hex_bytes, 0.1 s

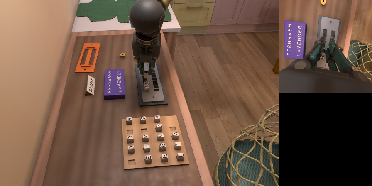R 28 458 602, 3 94 34, 100 -1 -7, 15. Camera 555, 1 70 71, 100 -1 0

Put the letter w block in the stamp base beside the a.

80F7FD84482B801789E8F
